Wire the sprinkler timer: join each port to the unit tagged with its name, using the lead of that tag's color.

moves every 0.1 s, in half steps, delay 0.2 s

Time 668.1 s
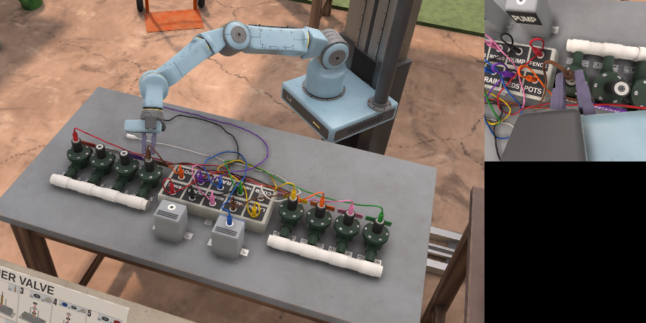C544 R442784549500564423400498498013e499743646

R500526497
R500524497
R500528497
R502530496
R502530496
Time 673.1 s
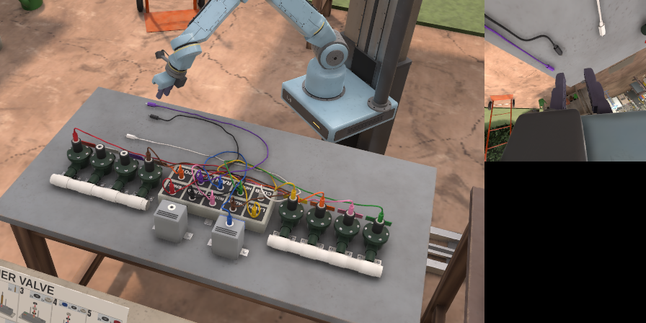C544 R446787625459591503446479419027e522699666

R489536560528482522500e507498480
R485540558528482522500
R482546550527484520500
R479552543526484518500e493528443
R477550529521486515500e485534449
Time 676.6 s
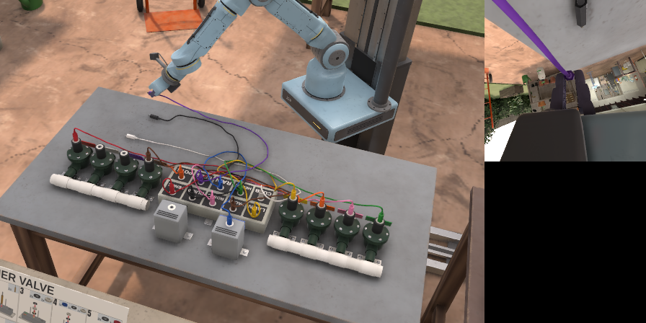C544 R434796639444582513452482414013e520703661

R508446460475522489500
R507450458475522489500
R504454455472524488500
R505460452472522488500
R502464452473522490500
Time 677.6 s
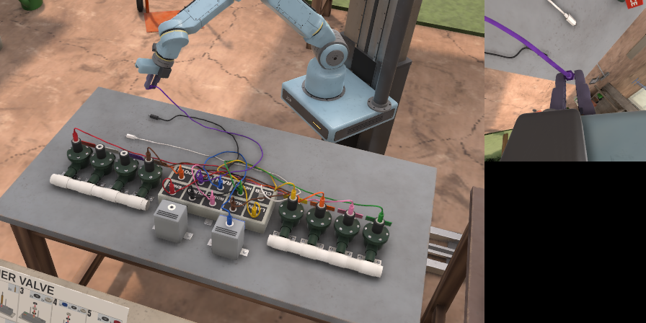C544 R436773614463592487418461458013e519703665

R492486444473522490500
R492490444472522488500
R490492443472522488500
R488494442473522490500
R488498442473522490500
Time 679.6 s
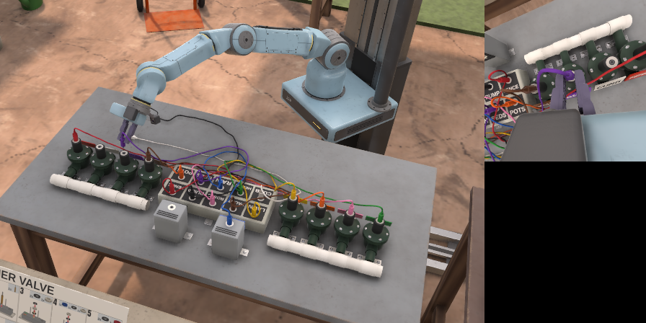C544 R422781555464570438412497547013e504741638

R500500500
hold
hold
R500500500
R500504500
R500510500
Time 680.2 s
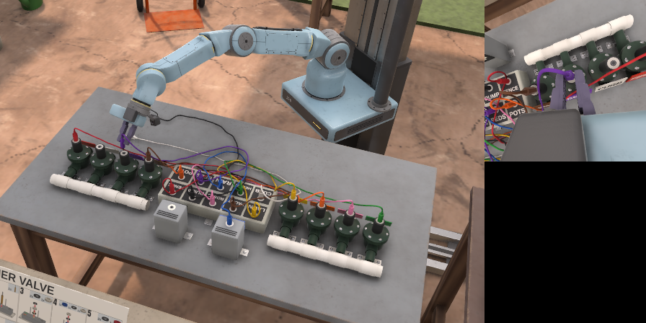C544 R422781555464569438412497547013e504741638

R500512500
R500512500
R500510500
R500510500
R500512500
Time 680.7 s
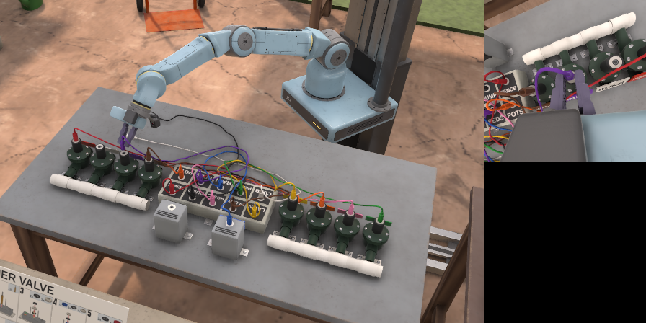C544 R422783555464569438412497547013e503741639

R500512500
R500512500
R500512500
R500518500
R499522498
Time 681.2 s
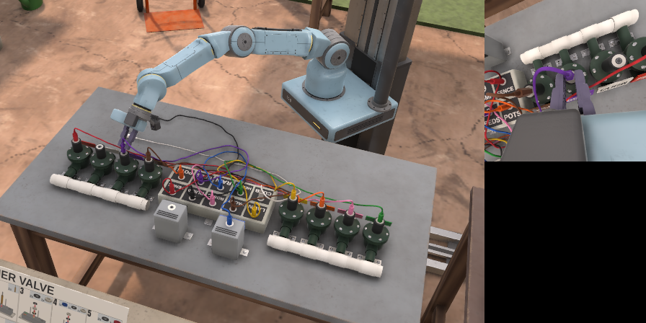C544 R422785555464569437412497547013e503742639

R499522498
R499526498
R499530498
R499532498
R499532498503500498500
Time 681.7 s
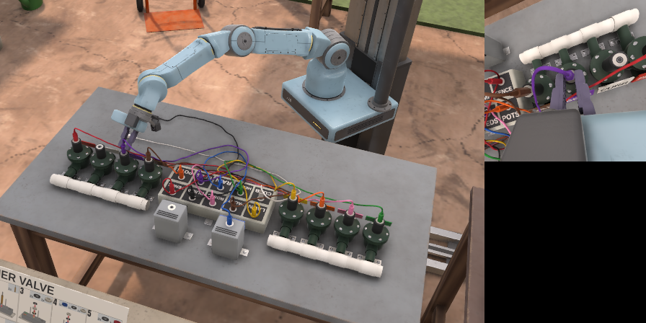C544 R422787555464568437412497547013e503742640

R500538497
R500542497
R498504497502500499500
R499504498504500495500
R499504498503500498500
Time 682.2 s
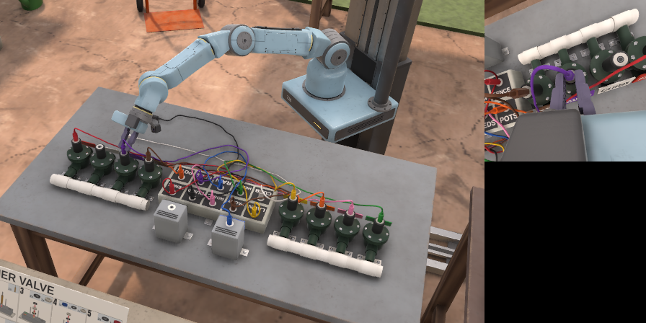C544 R422787555462567436412496548014e503741640

hold
hold
hold
R500500500502500499500
hold
R500498500
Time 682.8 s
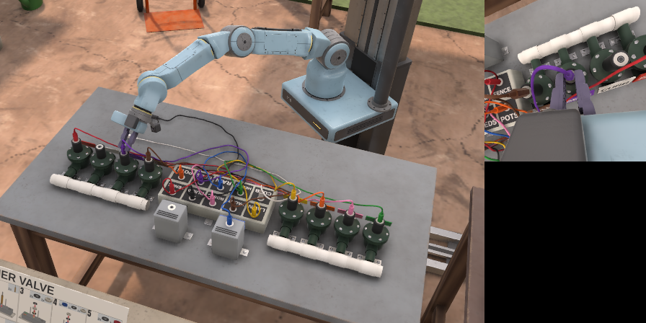C544 R422787555463569437412497548013e503742639

hold
hold
hold
R500498500500500500513
hold
hold
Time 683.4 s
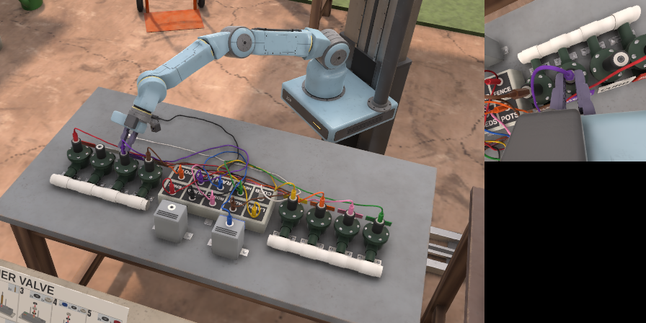C544 R422787555464570438412497548014e503742639

R500500500
R501498502
R510484510502498499500
R517464520503496500500
R520440525510490503500
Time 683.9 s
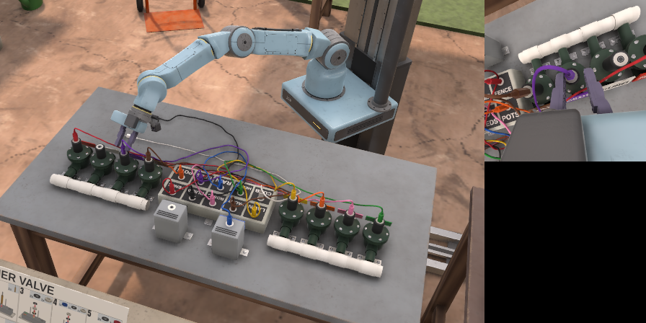C544 R423786556465570438412497547027e503740640

R519430526516484505500
R515446524520480507500
R510468527524476510500
R509492526526474508500
R508498529527474510500
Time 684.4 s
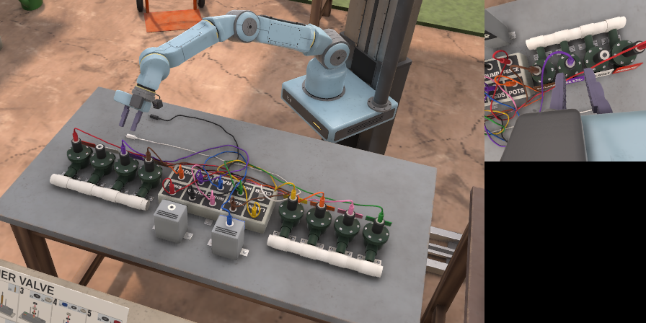C544 R428772563469577444406486532027e507730643

R508506529527474510500
R508508529527474510500
R506512528526474508500
R506514528526474508500
R507516530526474508500
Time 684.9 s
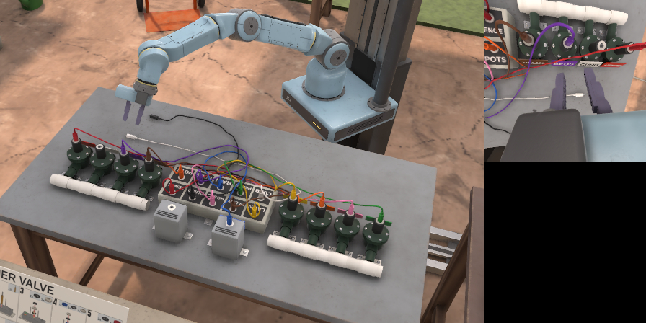C544 R430773571474587457404473502027e507729643

R507516530526474508500
R505516531526476508500
R504518529527476510500
R504516529527474510500
R504516529526474508500
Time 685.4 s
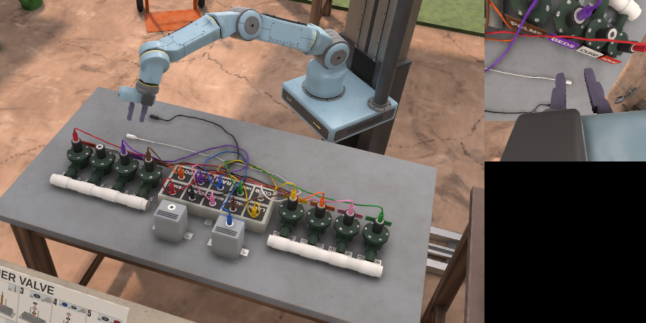C544 R431778579475593473410468472027e508727642

R504520529526474508500
R504520529526474508500
R502522530526474508500
R501522529524476510500
R500522530525474511500
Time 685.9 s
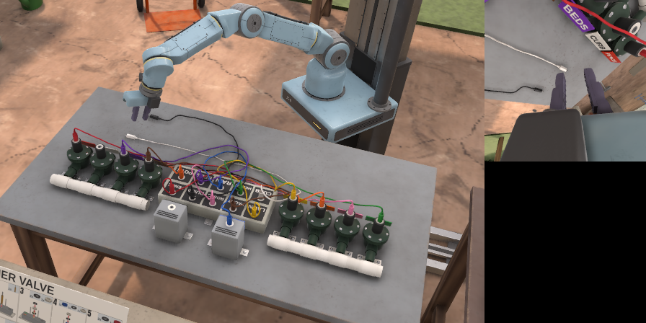C544 R432783587472595490423471443027e510724643

R498526528527474510500
R497528527526474508500
R496532528526474508500
R493534528527476510500
R488540528527474510500
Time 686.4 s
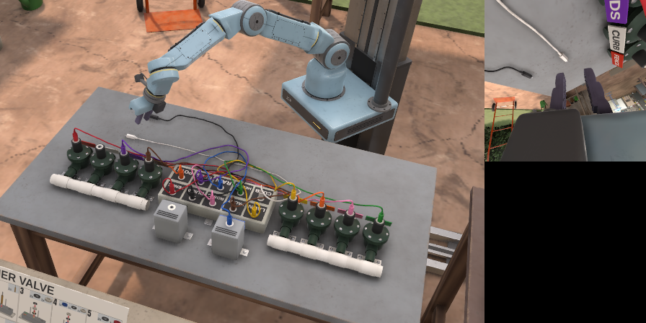C544 R432790595464593504442482420027e511722642

R483546525524474510500
R480548524524476510500
R482550516520480507500
R483542510514486505500
R488524507507492502500
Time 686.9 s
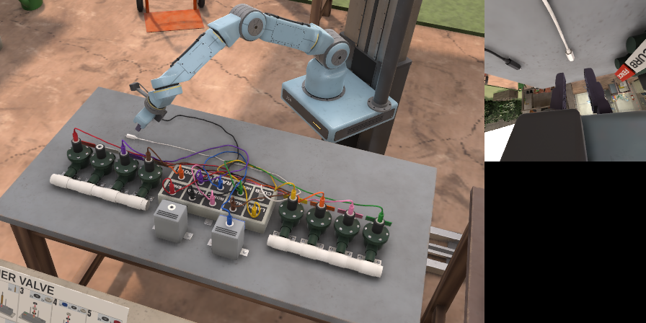C544 R428803601454587516463498407027e510726639

R495508504
hold
hold
R488508504
R475516506
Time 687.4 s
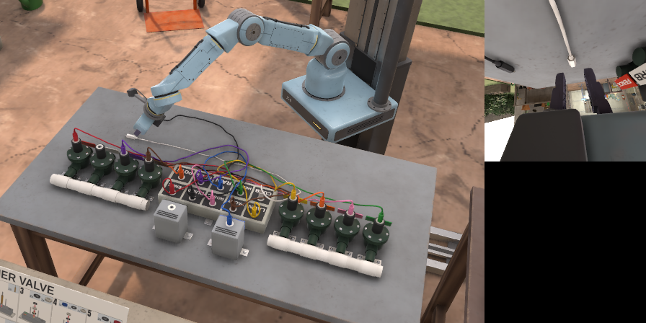C544 R426806602452586517467500406027e509728639

R465526510
R467528509500498500500
R478532507
R490530503
R496524501500500500500
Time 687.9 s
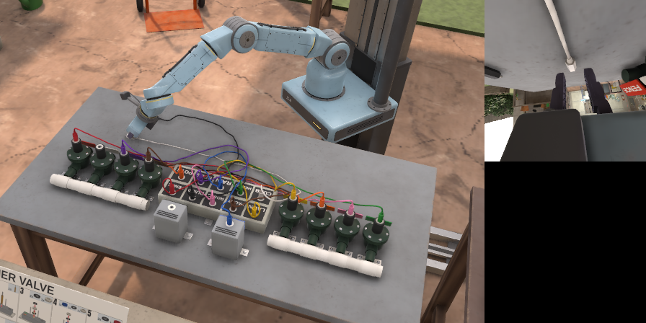C544 R419813604452586517467500405027e505737639

R498520501
hold
hold
R500506500
R500506500502500499490
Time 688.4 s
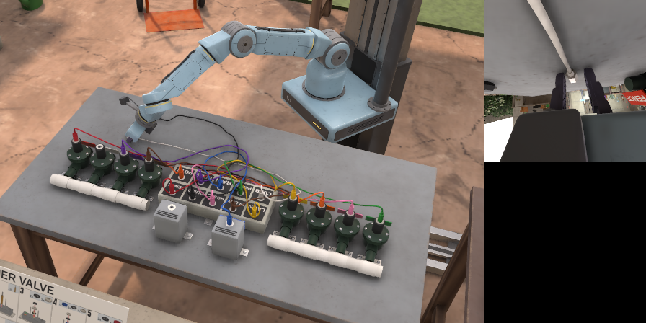C544 R418816604452586516467500405027e504740639

R500506500502500499490
R500506500502500499474
hold
hold
R502506506
hold
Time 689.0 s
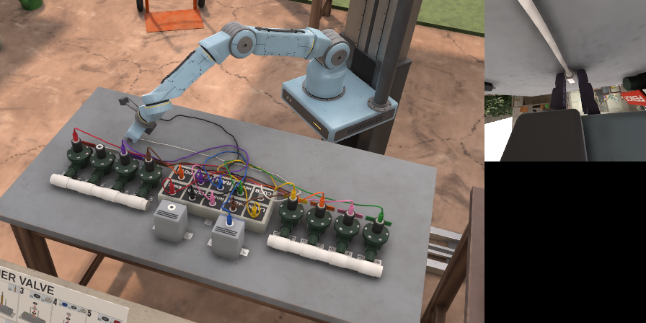C544 R418816604452586516468500405014e504740639

hold
R506484501495506496500
R509460499489512495500
R510442493483514497500
R511442487479518495500
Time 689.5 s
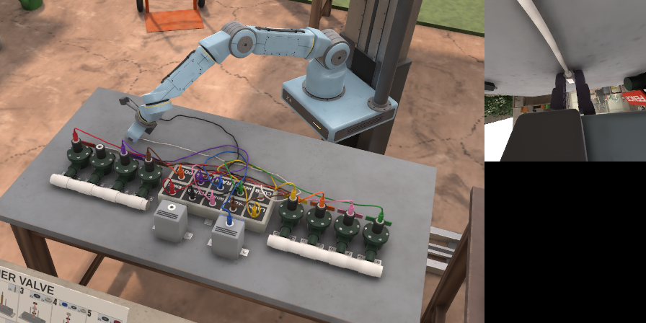C544 R419814604454587515465498406013e504737640

R509442486476520495500
R507444482476520495500
R507446482475520496500
R506446481475522496500
R506446481474524494500
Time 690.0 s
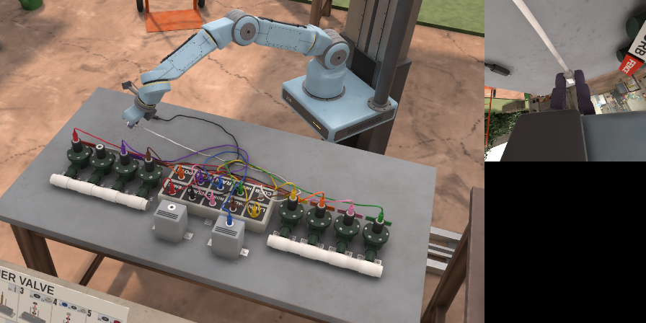C544 R421798600459591505449481416013e506729644

R505448479472524493500
R503450480472524496500
R503452480472524496500
R502456479471524494500
R499458478471524494500
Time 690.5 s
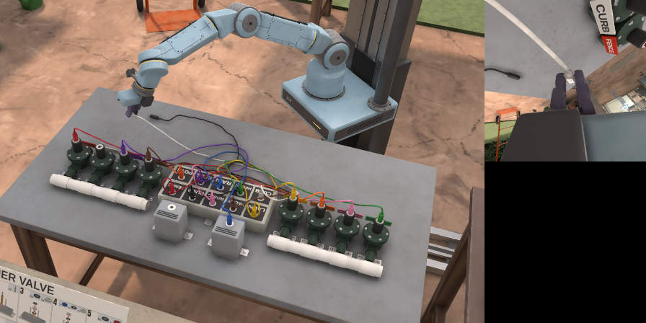C544 R422784595462592490431465437013e507725647

R496464478472524496500
R495468476472524496500
R493474478471524494500
R490476480471524494500
R489480478471524494500
